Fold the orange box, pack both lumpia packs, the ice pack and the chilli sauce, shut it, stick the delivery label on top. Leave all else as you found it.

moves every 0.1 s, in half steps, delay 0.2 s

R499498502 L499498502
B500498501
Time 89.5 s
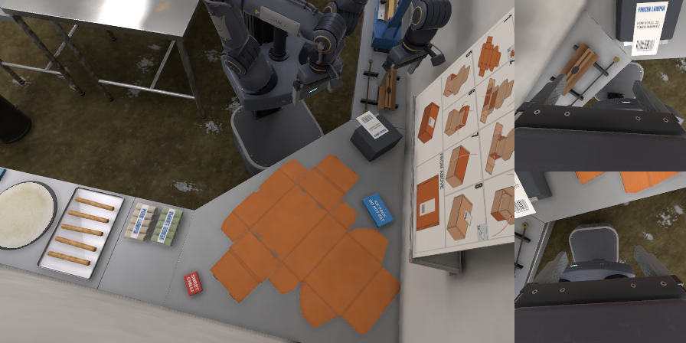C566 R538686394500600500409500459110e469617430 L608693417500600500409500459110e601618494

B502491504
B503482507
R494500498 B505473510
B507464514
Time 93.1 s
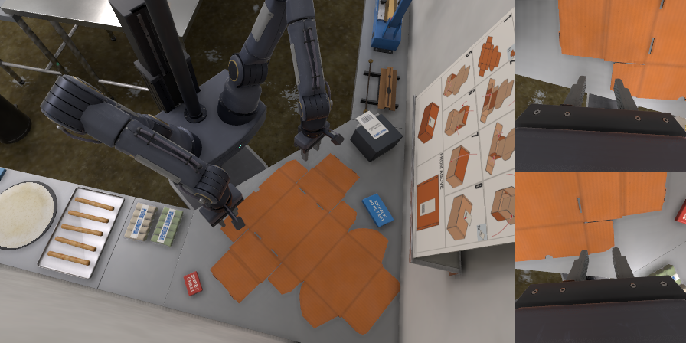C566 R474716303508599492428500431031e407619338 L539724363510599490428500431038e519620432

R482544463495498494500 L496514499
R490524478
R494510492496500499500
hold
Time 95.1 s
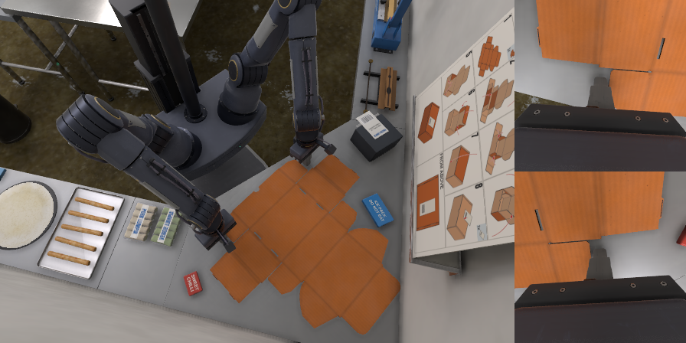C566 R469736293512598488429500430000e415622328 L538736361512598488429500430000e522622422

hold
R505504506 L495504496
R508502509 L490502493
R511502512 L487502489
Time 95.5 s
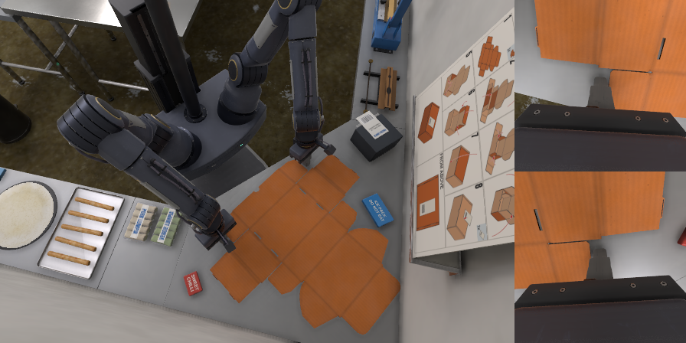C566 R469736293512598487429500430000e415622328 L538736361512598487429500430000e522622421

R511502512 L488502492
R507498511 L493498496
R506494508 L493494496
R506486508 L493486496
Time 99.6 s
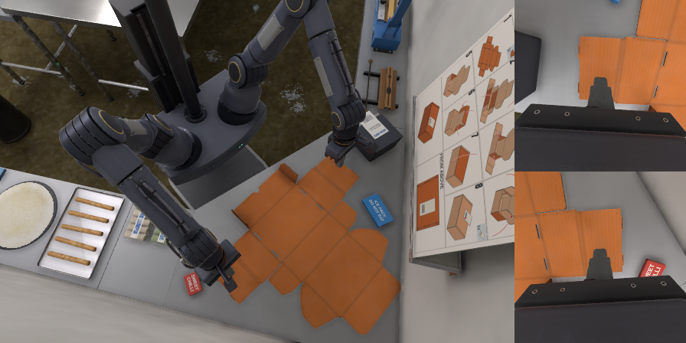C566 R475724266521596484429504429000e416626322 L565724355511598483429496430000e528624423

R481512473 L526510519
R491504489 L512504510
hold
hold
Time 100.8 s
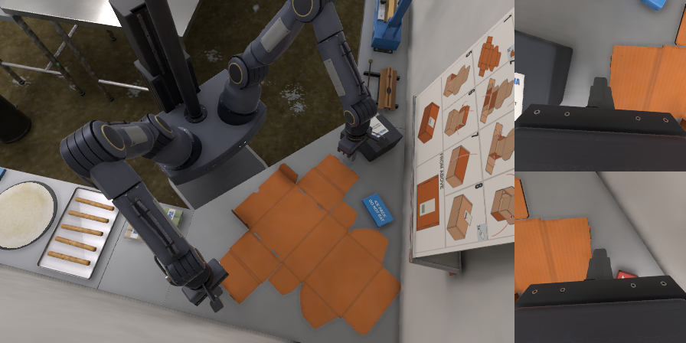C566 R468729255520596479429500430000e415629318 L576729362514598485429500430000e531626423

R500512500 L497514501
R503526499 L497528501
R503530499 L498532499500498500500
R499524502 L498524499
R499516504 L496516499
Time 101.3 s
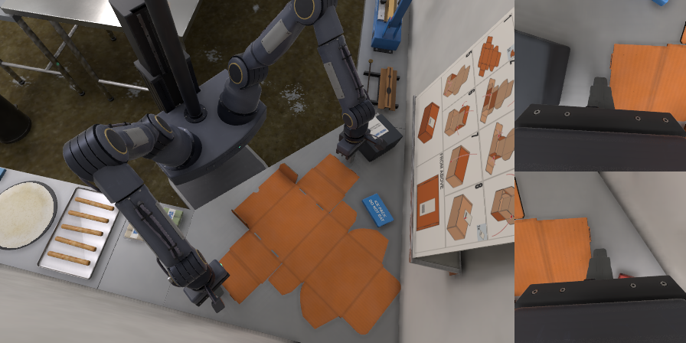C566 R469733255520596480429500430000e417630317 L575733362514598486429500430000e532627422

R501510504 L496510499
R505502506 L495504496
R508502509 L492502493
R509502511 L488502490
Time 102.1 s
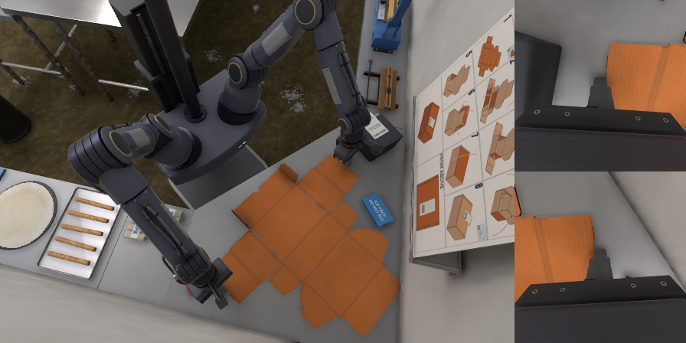C566 R470736257520596479429499430000e419631316 L574736360515598486429501429000e533628419

R506476506 L493476496
R508468509 L492468493
R511464512501498498500 L488464490
R516458516 L486460485
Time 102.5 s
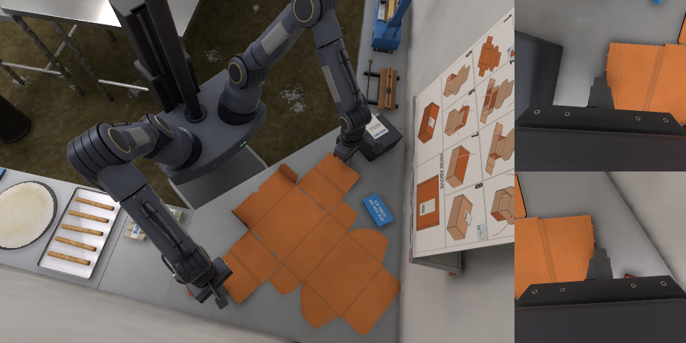C566 R470733257520596479429499430000e418630317 L573733360515598486429501429000e531627420

R521458521 L481458481
R524462524 L477460478
R525466527503500497500 L474466477495502503500
R525472527509500490500 L474472475489502509500
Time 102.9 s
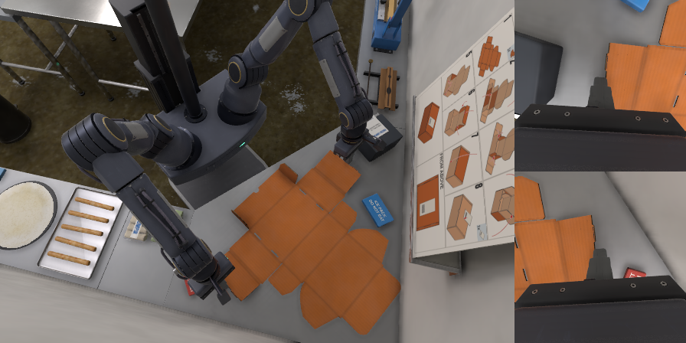C566 R473724259520596479429499430000e417627321 L571725357515598486429501429000e529625422

R523480522516498484500 L477480478485500514500
R505498506 L495496496
R487510488501500498500 L512510514499500502500
R475510471494500505500 L530512526504500495500
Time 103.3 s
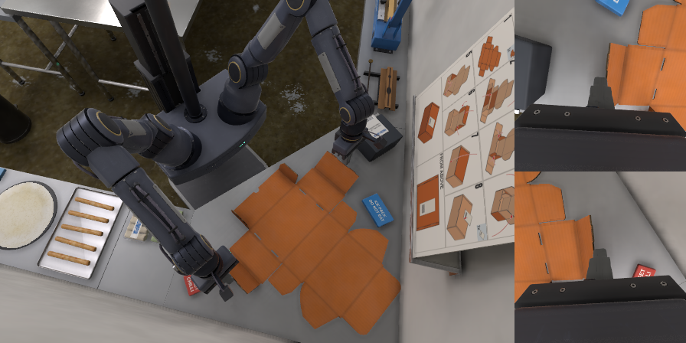C566 R477719263526595485429508430000e415626323 L567719353509598480429492430000e527624424

R473504466494500506500 L535504528504500493500
R482500478 L524498518
R492498493
R498496499498500499500
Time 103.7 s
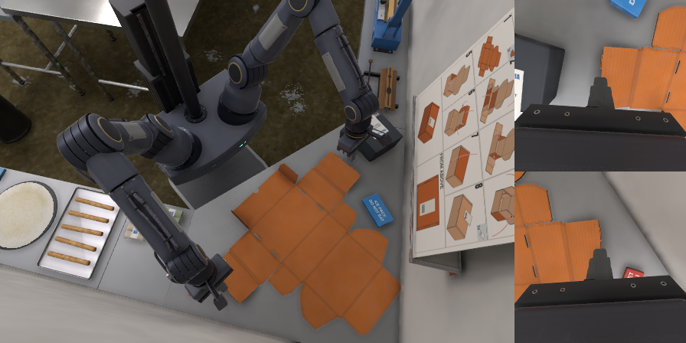C566 R472721257523596482429504429000e414627321 L573721358512598482429496430000e528625425

L499498502
hold
R501500498 L503500499
R509502486 L514502490501500498500
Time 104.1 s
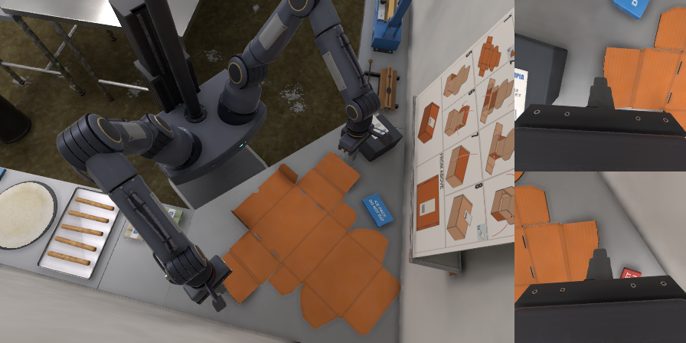C566 R472721257523596482429504429000e414627321 L573721358512598482429496430000e528625426

R523504474 L524506476499500496500
R555506479497500501500 L518508443497500495500
R588506492 L503506411496500492500
R605506508496500501500 L488506398496500492500
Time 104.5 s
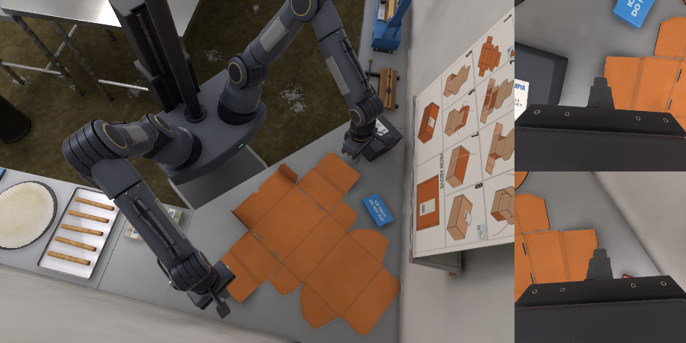C566 R475722253523596481429503430000e417629318 L577722354514597482429497429000e530626423

R603508518 L482506398496500492500
R589516517 L486516412496500492500
R567526508497500501500 L493526435496500492500
R545526504 L499526458
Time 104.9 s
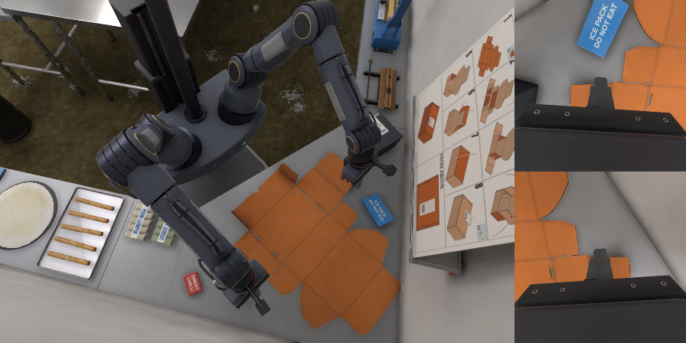C566 R497724254522595480429501429000e431633315 L575724332519596480429499430000e532631408

R521520500498500499500 L503518478497500497500
R506510500
L498500499
hold
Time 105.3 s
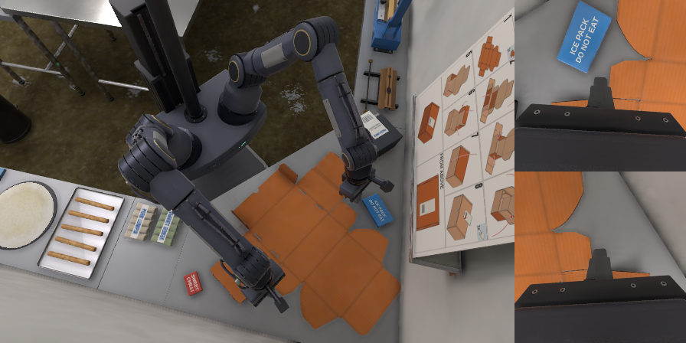C566 R506729255522595478429500429000e440638314 L575729324522595478429500429000e532635399

hold
R499512502 L497514501
R499526502 L497528501
R499532504 L497532501
R501524504 L498524499
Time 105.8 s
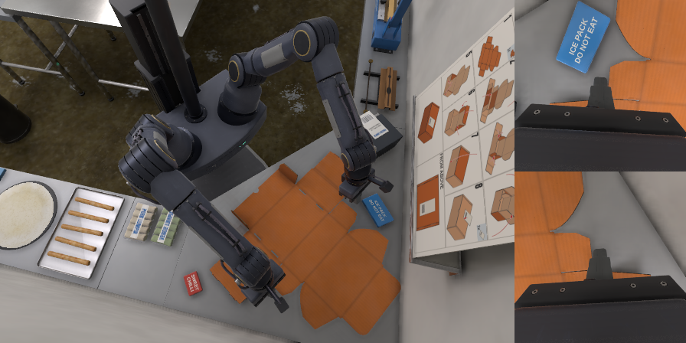C566 R506730255522595478429500429000e440638314 L575730324522595478429500430000e532635398

R501516504 L496516501
R501508503 L496508501
R503502505 L495502496
R508502509 L490502493
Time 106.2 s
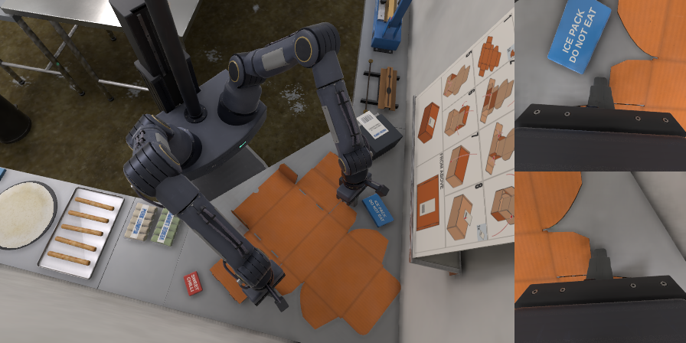C566 R506736255522595478429500429000e442640312 L574736324522595478429500430000e533637396

R511502512 L487502489
R511500512 L488502490
R508498509 L490498493
R505492506 L492494493
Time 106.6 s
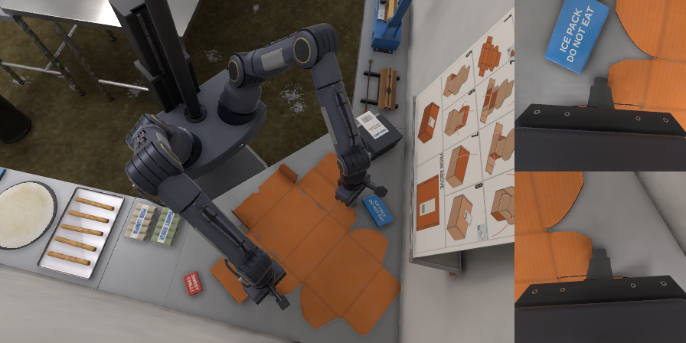C566 R507736256521595478429499430000e443640313 L573736323522595478429500429000e532638395

R505486506 L492486493
R506480508 L491480495e504498508
R509474511 L490472493
R510468514 L488468490
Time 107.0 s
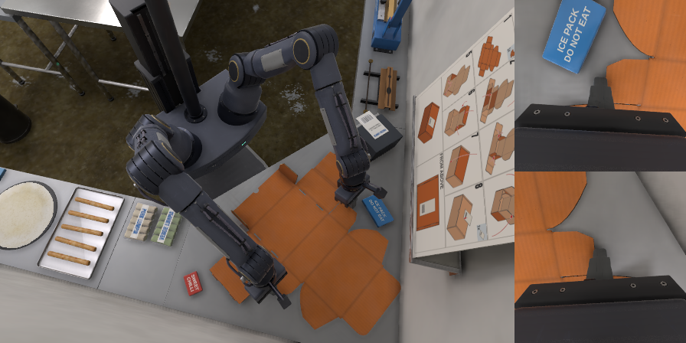C566 R507735256521595478429499430000e443640314 L573735322522595479429501429000e532637395

R514464517 L483466486
R519464521503498497500 L478464483497500503500
R522470524512498487500 L476468478488500513500
R525476527522500477500 L472476475478502523500
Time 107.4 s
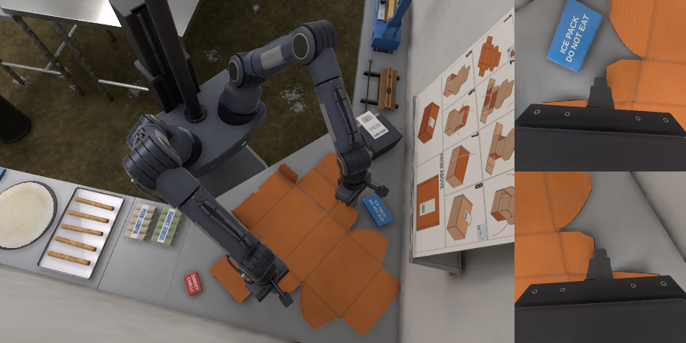C566 R508729258521595478429499430000e442638316 L572730321523595479429501429000e531636397

R534484534525500474500 L466484466475502526500
R541492542522498477500 L458494460476500522500
R538500539518500483500 L459500462480500517500
R536506540516500484500 L459504464485500514500
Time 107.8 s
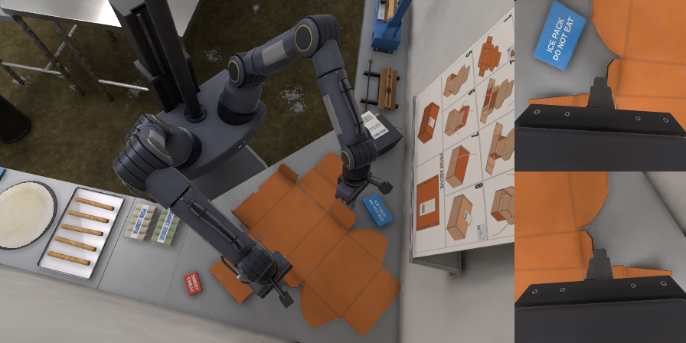C566 R514724263533594489430516431000e437637313 L567724316511594468430484430000e534635401

R534510540 L462510467491500510500
R534512538 L463514465
R534520538 L464520468
R528528532 L469526471
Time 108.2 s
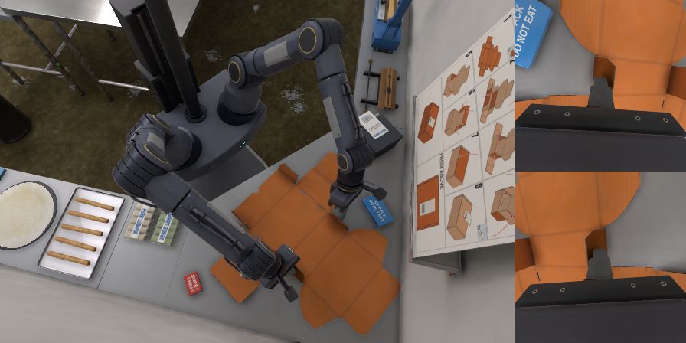C566 R521725270542591499433531433000e437639312 L559725308502591458433470432000e535637400

R520532523 L477532480
R514530515 L485530487
R506518508 L492518493
L496506499
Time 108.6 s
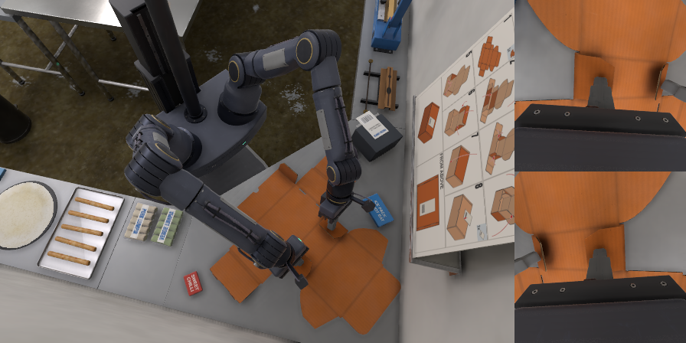C566 R528731277542591499433531433000e443641313 L552731302501590457433469433000e534640394

hold
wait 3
R497500501
hold
hold
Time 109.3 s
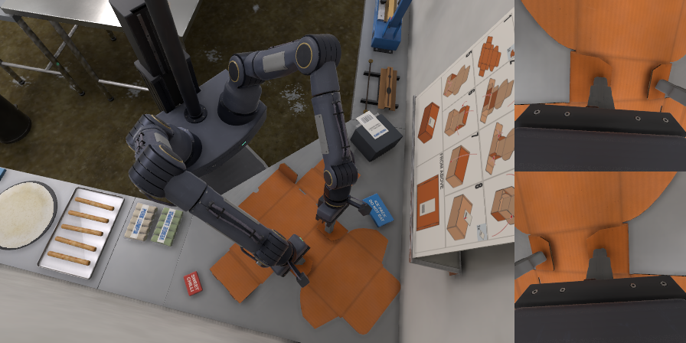C566 R529733278543590499433531433000e444642312 L551733301501590457433469433000e534641392

hold
R496478501499500504528 L499478504505500497528
R494454498496498511500 L500452508512502495500
R492426487495496524500 L500418521523504495500
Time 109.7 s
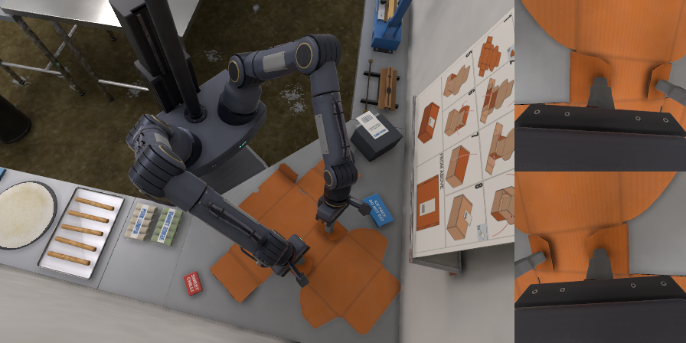C566 R529733278543590499433531433000e444642312 L551733301501590457433469433000e534641392

R486418472496496534500 L501404538533504496500
R483440461502496540500 L501416557540506500500
R483470455508496542500 L500442567542508505500
R487492462509496532500 L499468556534506504500
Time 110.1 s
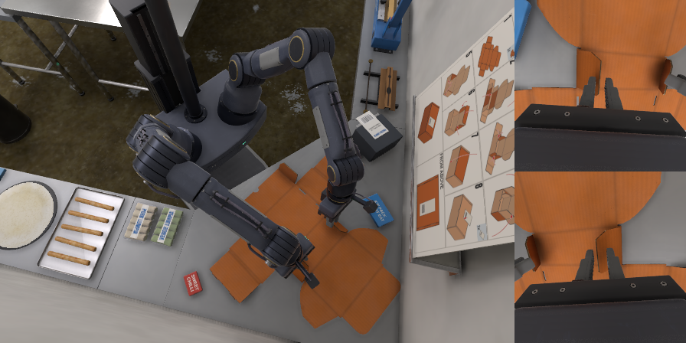C566 R527720275528596497430518430028e447639317 L552718305503596472430482430022e528636393

R489498476506498521500 L498480539522504503500
R491500489 L497490522510502501500
R497500497499500504500
hold
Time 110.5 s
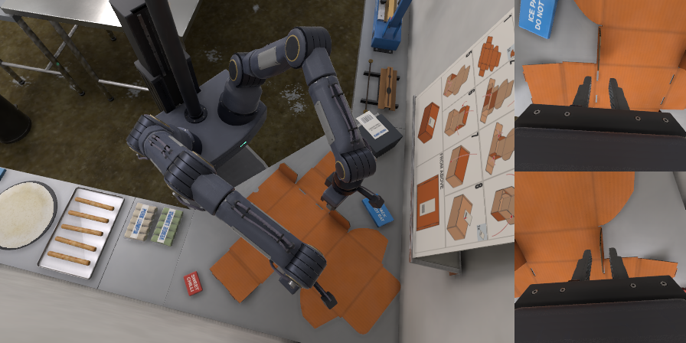C566 R524716267504600503429505429028e459652314 L552710316500600495428497431028e527636392

hold
hold
hold
R499524504
R499546504
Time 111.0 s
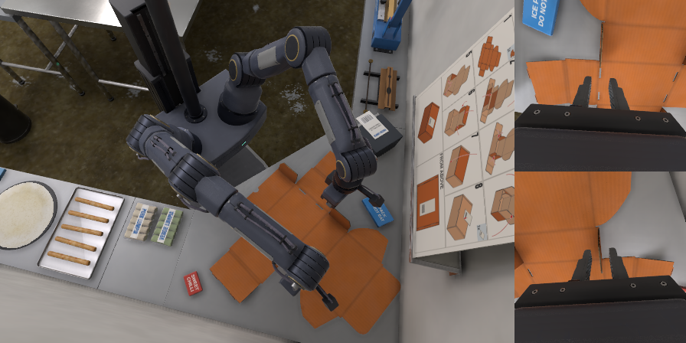C566 R524716266502600502429503429028e460654314 L552709318500600497427498431028e526636393

R499546504
R499530504
R499516504
hold
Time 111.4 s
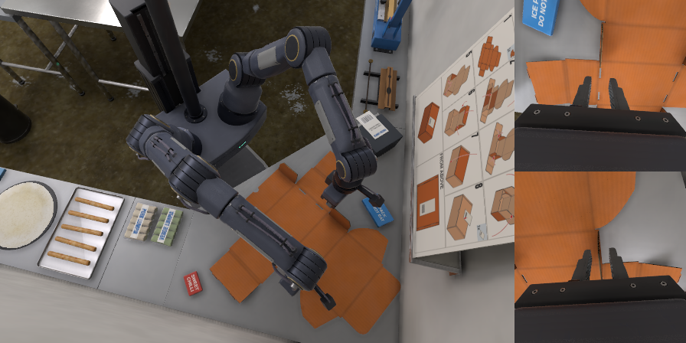C566 R524724266502600502429503429028e460655313 L552710317500600497427498431028e527636392

hold
R497498501500500500472
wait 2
R499498502
hold
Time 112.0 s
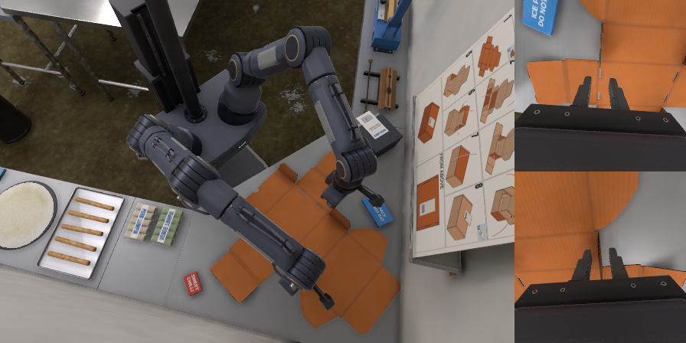C566 R524726267502600502429503429028e461655313 L552709318500600497427498431028e527636392

hold
hold
hold
hold
